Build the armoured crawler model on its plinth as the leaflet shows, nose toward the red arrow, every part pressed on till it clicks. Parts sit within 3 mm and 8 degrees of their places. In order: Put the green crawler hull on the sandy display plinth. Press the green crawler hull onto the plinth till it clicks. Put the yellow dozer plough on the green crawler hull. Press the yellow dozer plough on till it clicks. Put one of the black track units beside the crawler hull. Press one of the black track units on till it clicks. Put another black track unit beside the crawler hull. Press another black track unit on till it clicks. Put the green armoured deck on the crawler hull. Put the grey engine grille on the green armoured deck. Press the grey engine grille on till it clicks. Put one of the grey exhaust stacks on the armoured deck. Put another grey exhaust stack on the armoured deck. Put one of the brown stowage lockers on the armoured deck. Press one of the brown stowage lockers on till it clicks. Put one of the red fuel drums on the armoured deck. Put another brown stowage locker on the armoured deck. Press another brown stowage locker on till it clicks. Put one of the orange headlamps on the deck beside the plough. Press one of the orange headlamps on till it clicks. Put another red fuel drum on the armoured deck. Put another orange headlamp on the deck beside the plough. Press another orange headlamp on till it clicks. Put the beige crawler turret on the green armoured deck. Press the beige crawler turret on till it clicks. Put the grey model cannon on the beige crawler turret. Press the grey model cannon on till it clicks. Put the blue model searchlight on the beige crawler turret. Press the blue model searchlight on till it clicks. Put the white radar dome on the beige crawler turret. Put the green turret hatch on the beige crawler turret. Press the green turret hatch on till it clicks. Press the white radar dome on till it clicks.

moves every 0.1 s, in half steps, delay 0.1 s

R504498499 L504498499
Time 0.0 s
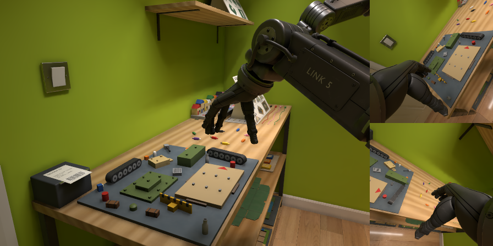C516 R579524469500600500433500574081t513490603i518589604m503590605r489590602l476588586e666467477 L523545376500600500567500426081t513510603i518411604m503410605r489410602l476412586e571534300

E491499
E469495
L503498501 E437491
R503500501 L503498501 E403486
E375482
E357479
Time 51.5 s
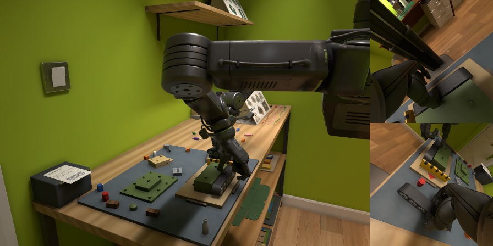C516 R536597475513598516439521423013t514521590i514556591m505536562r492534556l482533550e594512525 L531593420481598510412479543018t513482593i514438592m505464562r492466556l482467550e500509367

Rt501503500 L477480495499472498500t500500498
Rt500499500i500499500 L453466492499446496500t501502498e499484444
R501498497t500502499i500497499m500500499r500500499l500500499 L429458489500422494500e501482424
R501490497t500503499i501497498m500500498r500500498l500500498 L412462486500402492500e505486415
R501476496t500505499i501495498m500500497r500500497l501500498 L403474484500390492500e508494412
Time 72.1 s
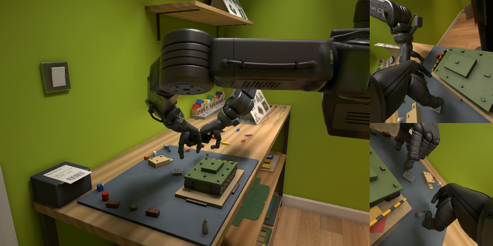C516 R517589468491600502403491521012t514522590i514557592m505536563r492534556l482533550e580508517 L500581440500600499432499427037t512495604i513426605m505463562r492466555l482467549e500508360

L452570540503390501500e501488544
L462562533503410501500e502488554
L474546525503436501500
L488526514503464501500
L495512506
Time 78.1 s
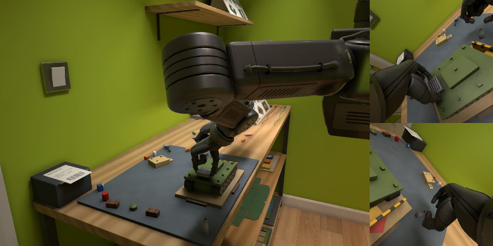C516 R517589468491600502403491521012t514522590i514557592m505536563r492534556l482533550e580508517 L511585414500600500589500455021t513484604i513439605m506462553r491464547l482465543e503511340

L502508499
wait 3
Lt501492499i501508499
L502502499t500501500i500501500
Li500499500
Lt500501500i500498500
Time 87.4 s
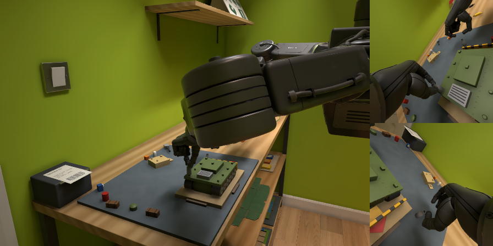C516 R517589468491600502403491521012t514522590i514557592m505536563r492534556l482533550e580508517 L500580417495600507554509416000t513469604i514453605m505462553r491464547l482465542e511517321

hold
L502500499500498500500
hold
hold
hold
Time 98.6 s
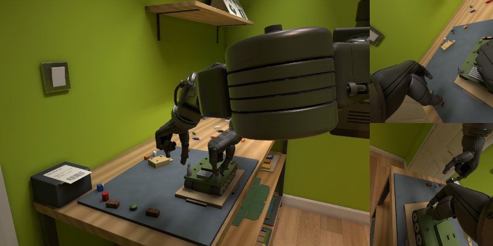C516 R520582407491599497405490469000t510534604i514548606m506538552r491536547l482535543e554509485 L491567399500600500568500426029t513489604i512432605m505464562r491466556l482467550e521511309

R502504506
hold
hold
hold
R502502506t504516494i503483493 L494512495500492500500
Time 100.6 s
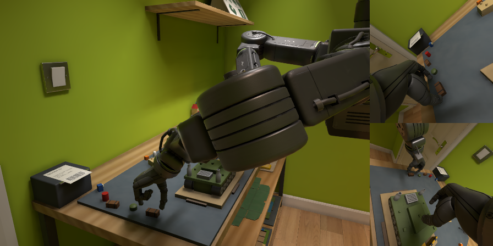C516 R519568429495600499401495490019t513518604i512561605m506537562r491533554l482533549e565497500 L476594390500600500594500467029t513489604i512432605m505464562r491466556l482467550e516520314

R498430622500532492500
R500450588500524494500m500500501
R501472550
R500486525502508499500
R500496508
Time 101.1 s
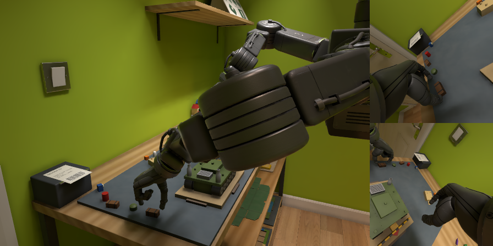C516 R519555452500600499401500511018t512518604i512561605m506537562r491533555l482533550e580488512 L476594390500600500594500467029t513489604i512432605m505464562r491466556l482467550e516520314

hold
hold
hold
hold
L503510501
L503522501
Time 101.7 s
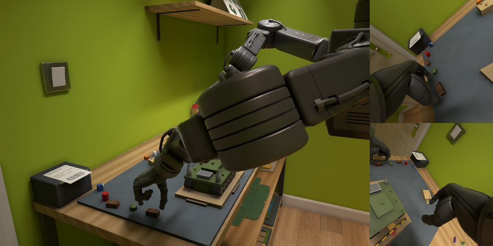C516 R518555453500600500401500512018t512518604i512561605m506537562r491533555l482533550e580488512 L476594390500600500594500467029t513489604i512432605m505464562r491466556l482467550e516520314

L504530501
L503526501498502501500
L504518501
hold
hold
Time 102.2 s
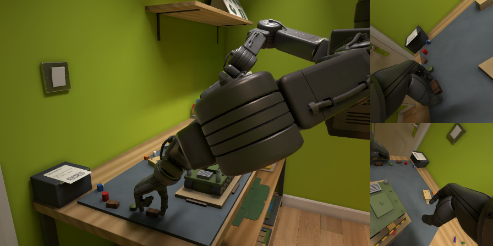C516 R518555453500600500401500512018t512518604i512561605m506537562r491533555l482533550e580488512 L476599390500600500594500466029t513489604i512432605m505464562r491466556l482467550e516522316

hold
hold
Lt500495500i500505500
hold
Lt500495500i500505500
Lt500496500i500505500
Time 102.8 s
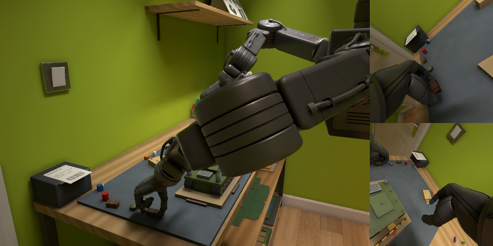C516 R518555453500600500401500512018t512518604i512561605m506537562r491533555l482533550e580488512 L476600390500600499594500466023t513485604i512436605m505464562r491466556l482467550e516522316

Lt500496500i500505500
Li500505500
Lt500499500i500502500
Lt500495499i501505499r500500499l501500499
Lt501488497i502511497m500500498r500500498l501500498
Lt501484496i502516496m500500497r500500497
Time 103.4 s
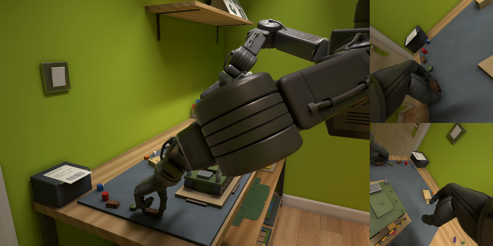C516 R518555453500600500401500512018t512518604i512561605m506537562r491533555l482533550e580488512 L476600390500600499594500466018t513482604i513440605m505464562r491467556l482467550e516522316

L508492506500506500500l501500498
L521480512500516500500t501484497i502516496m500500497r500500498l500500498e499486498
L542458529500538500500t501484496r500500498l500500498
L571432547500564500500m500500497r500500498l500500498
L596410564500586500500
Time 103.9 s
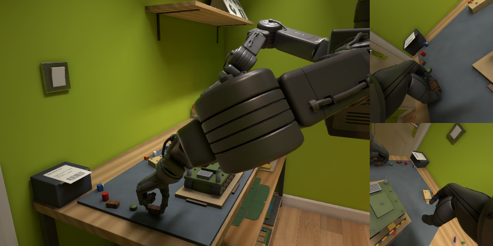C516 R518555453500600500401500512018t512518604i512561605m506537562r491533555l482533550e580488512 L478597392500600499591500459016t513481604i513442605m505463558r491467552l482467547e516521315

L611396574502600499500t502484496m500500497r500500498l500499498
L619398580502608499500
Re501502502 L622410581502612499500m500500498r500499498l500499498e483456520
L624434583502612499500
L624464583502612499500
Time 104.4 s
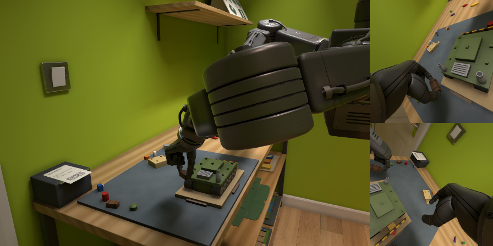C516 R518555453500600500401500512018t512518604i512561605m506537562r491533555l482533550e580488512 L499579406500600499547500412016t513481604i513442605m506463554r492467549l482466544e517514313

L622498581501610497500m500499499r500499499l500499499
L619532580501608497500
L604548570501594497500
L582550554502574499500e458516599
L555536535502548499500r500499499
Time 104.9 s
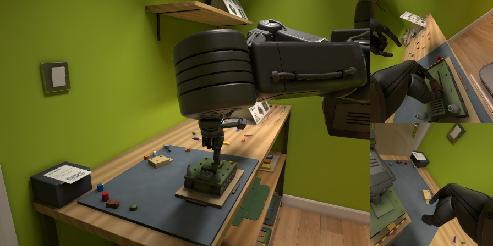C516 R518555453500600500401500512018t512518604i512561605m506537562r491533555l482533550e580488512 L522579421500600499474499403016t513481604i513442605m505462553r492465548l482465543e507511330

L533520517502526499500
L517508507
L507502502
hold
hold
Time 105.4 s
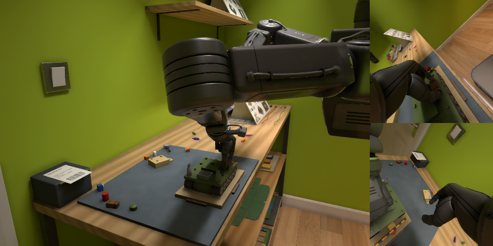C516 R518555453500600500401500512018t512518604i512561605m506537562r491533555l482533550e580488512 L529584426500600501454500411016t513481604i513442605m505462553r492464547l482465543e503512339

L503502501498498501500
L502506499
L502510499
L502512499500498500500
L502510499
hold
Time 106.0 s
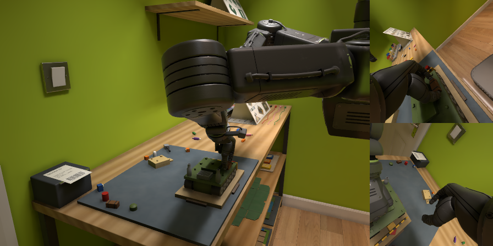C516 R518555453500600500401500512018t512518604i512561605m506537562r491533555l482533550e580488512 L529585426500600500455500411016t513481604i513442605m505462553r492464547l482465543e503513339

hold
hold
hold
L502500499t501492498i500508498
L502502499t500501500i500501500
Li500499500
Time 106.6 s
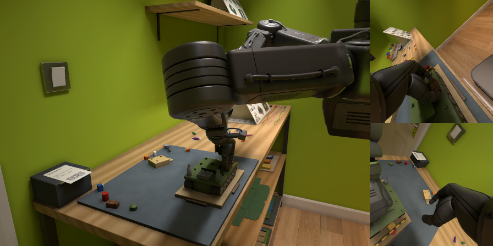C516 R518555453500600500401500512018t512518604i512561605m506537562r491533555l482533550e580488512 L529586426500600500455500411016t513481604i513441605m505462553r492464547l482465543e503514339

Lt500502500i501499500
Lt500502500i501498500
L502498499t500503500i500498500
L503490501t500504500i500495500m500501503r500500502l500502502
L504480501i499496500m500501506r500501503l500501502
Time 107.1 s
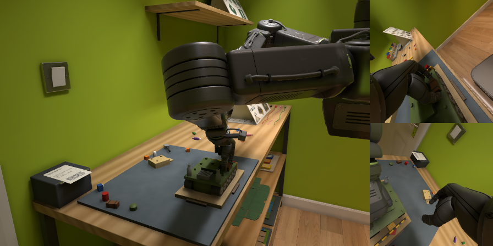C516 R518555453500600500401500512018t512518604i512561605m506537562r491533555l482533550e580488512 L529586426500600500455500411021t513484604i513438605m505462553r492464547l482465543e503514339

L509474508m500501506r500502504l501502505
L514474517m500500505r500501505l500500503
L519482528m500500504l500500502
L521492535r500500503l500500501
L517506528r500500502l501501503
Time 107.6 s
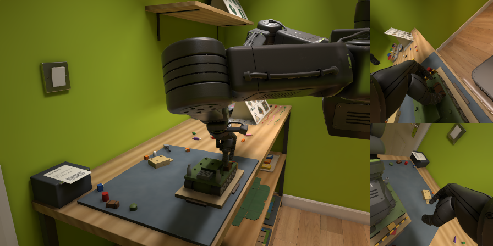C516 R518555453500600500401500512018t512518604i512561605m506537562r491533555l482533550e580488512 L530582428500600500455500411025t513487604i513434605m505464561r492466553l481466547e503512341

L512516517
L506522506r500500501
L504522499t499500500
L501522497
Lt500498501
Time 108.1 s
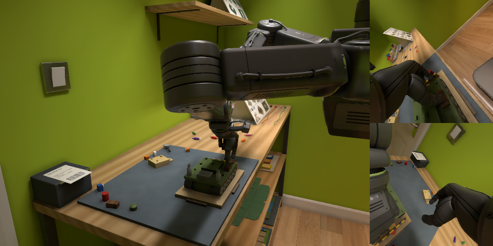C516 R519555453500600500401500512018t512518604i512561605m506537562r491533555l482533550e580488512 L532583432500600500455499411027t513488604i513434605m505464562r492466555l482467550e502513346

L499520498
hold
Lt500497501
hold
R504506501 L501512497
R511520503 L501498497
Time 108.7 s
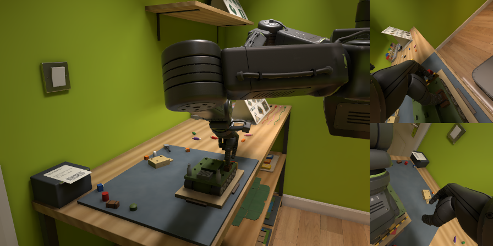C516 R519555453500600500401500512018t512518604i512561605m506537562r491533555l482533550e580488512 L532583432499600498455498411026t513488604i513434605m505464562r492466555l482467550e502513346

R525546505500504500500 L493486492504494499500e503492482
R542576508500506500500 L482478483504486499500e508486464
R559602509500508500500e497558516 L461466464504466499500e517480434
R570618510500508500500e497574518 L435456441502444499500t500501500
R574624510500508500500e500584519 L410458421502426499500
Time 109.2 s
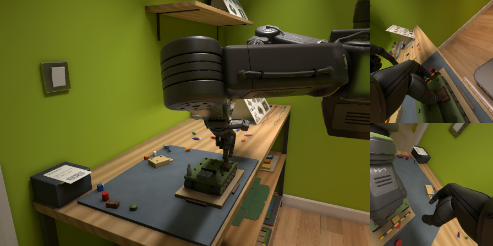C516 R524565455500600500401500515018t512518604i512561605m506537562r491533555l482533550e580495514 L529581430500600499462499408024t513485605i513434605m505464562r492466555l482467550e503511341

R573624511500508500500e500590513 L394470408500414500500
R564610509500508500500 L385488402500408500500
R549586508 L380500399500404500500
R533556504500504500500 L381516401500404500500
L384532402498406501500
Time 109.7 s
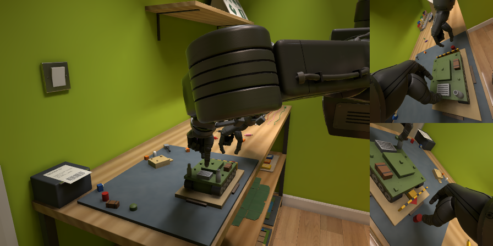C516 R537589457500600500402500520018t512518604i512561605m506537562r491533555l482533550e580511517 L509575412501600500518500402025t513487605i513434605m505464562r492466555l482467550e513510318

R509510501 L400542414499418503500
L422542432499436503500
L448532455499458503500
R503500501
hold
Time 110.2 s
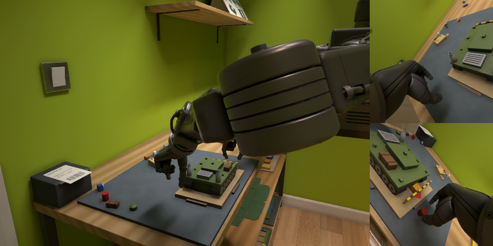C516 R539592457500600500402500521018t512518604i512561605m506537562r491533555l482533550e581514517 L490582396501600501565500424025t513487605i513434605m505464562r492466555l482467550e521515309

hold
hold
hold
R502512499
R503524501
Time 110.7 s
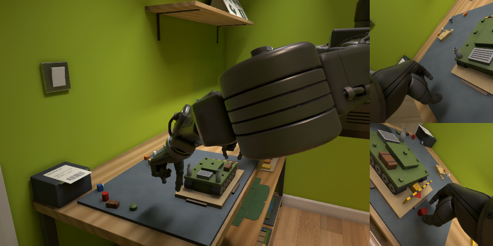C516 R539592457500600500402500521018t512518604i512561605m506537562r491533555l482533550e581514517 L488583395500600500568500427025t513487605i513434605m505464562r492466555l482467550e521515309

R503532501
R503528501
R503520501
hold
hold
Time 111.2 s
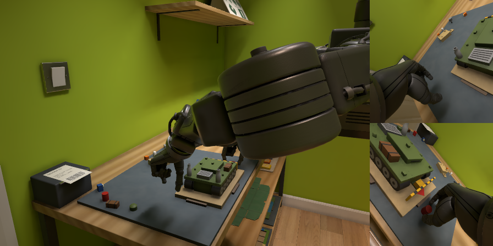C516 R539598457500600500402500521018t512518604i512561605m506537562r491533555l482533550e581518517 L488583395500600500568500427025t513487605i513434605m505464562r492466555l482467550e521515309

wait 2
Rt500505500i500495500 Lt500502500i500498500
hold
Ri500495500
Rt500504500i500495500
Ri500495500
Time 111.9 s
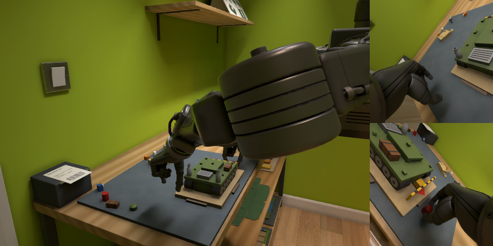C516 R539598457500600500402500521011t513523604i512556605m506537562r491533555l482533550e581519517 L488583395500600500568500427027t513488605i513433605m505464562r492466555l482467550e521515309

Rt500503500i501495500
Rt500504500i501495500
Rt501505499i501495499m500500499
Rt501510497i501490496m500500497r500500498l500500498
Rt501515495i502486494l501500498
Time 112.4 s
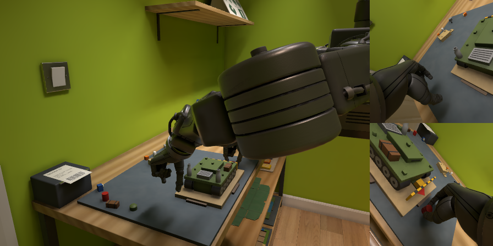C516 R539598457500600500402500521007t513525605i513552606m506537562r491533555l482533550e581518517 L488583395500600500568500427027t513488605i513433605m505464562r492466555l482467550e521515309

Rm500500497r500500497
Rt501515495i502486495m500500497l501501498
Rt502515495r500500498 L503496501
Rm500500497r500500498l500500498
L494496502500496500500
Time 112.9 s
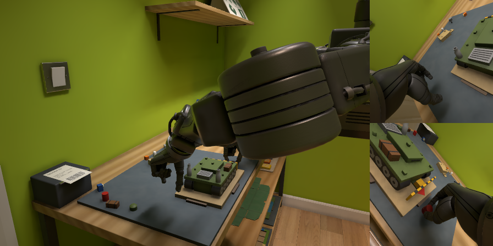C516 R539598457500600500402500521005t512526604i513551605m506537558r492533552l482534547e581519517 L488583395500600500568500427027t513488605i513433605m505464562r492466555l482467550e521515309

Rm500500497r500500498l500500498 L480500502500490500500
L454502506500478500500
Rm500500498r500501498l500501498 L419502511500464500500
R502492499 L392504515500450500500e453500559
R502480499e498480501 L373512517501442502500e444498576
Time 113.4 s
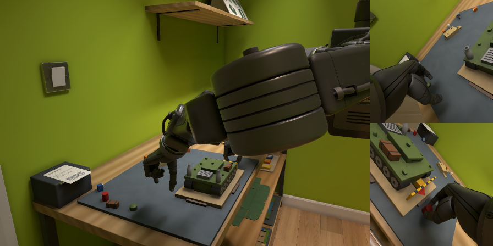C516 R539598457500600500402500521005t512526604i513551605m506537554r492534549l482534544e581519517 L482584396500600500575500434028t513488605i513433605m505464562r492466555l482467550e518515311

R501456496499498498500m500501499r500501499l500501499e498462501 L365526517499440503500e443506587
R498430488499496498500e495444497 L365544517499440503500
R488408462500486500500e483436486 L383552516499446503500
R475398426500474500500e460424466 L411548511501458502500
R463406390500460500500t503514495r500501499e437430440 L442532508501472504500
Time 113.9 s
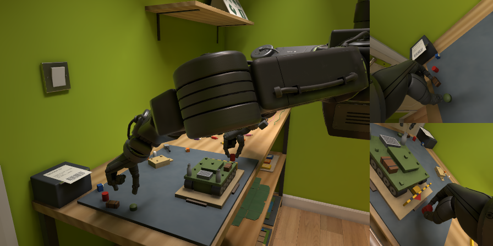C516 R538588455500600500402500519006t512526604i513551605m506538553r492535548l482535543e580511517 L455590399501600500595499468028t513488605i513433605m505464562r492466555l482467550e508517328

R456428365500452500500e423446421 L470518503
R452462352500446500500e419474410
R451498350498446501500e420502404
R456524367498452501500e430522411
R466536398498462501500e448532426
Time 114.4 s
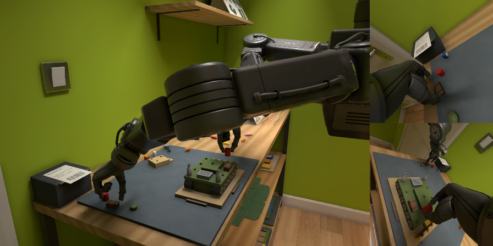C516 R529576430501600501401501487006t513526604i513551605m506538553r492536547l482535543e565502501 L448595400500600500598500480028t513488605i513433605m505464562r492466555l482467550e505520334

R479532433499474503500e467526454
R490522468
R498510488
hold
hold
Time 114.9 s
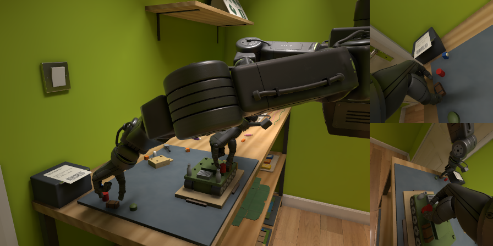C516 R524581416500600500405500469006t513526604i513551605m506538553r492536547l482535543e558506491 L448594400500600500598500480028t513488605i513433605m505464562r492466555l482467550e505519335

hold
R503502501
R503504501
R503508503
R503508501
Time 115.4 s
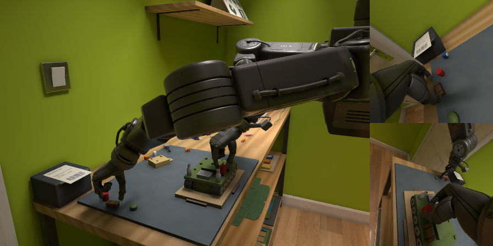C516 R524582416500600500405500469006t513526604i513551605m506538553r492536547l482535543e558506491 L448595400500600500598500480028t513488605i513433605m505464562r492466555l482467550e505519335

R503508501
R503508501
R503506501
hold
hold
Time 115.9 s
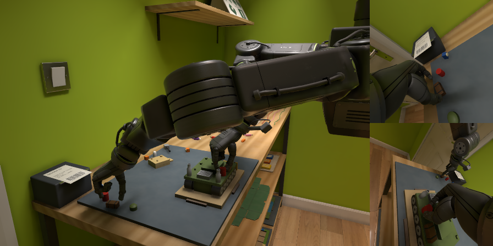C516 R524584416500600500405500469006t513526604i513551605m506538553r492536547l482535543e558508491 L448595400500600500598500480028t513488605i513433605m505464562r492466555l482467550e505519335

hold
R504508501t502517494i503483493 L504510499
R504516501t503525490i505475489 L504520499497500499500
R504522501t503526489i505474488 L504528499
R503524501499500498500t503526489e501528504 L504526501
Re501528502 L502518499500500500500
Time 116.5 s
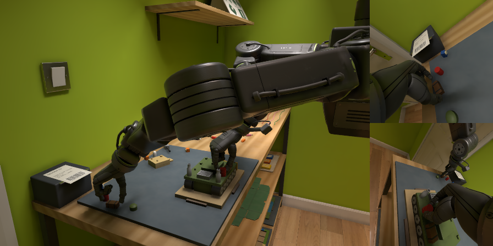C516 R524585416499600500405499469005t513527604i513550605m506538553r492536547l482535543e558509491 L448597400500600500598500480028t513488605i513433605m505464562r492466555l482467550e505520336

R503520501
R503510501e502518506
R503504501e504518505
R503504501e504520505 L501500502
Re501512502
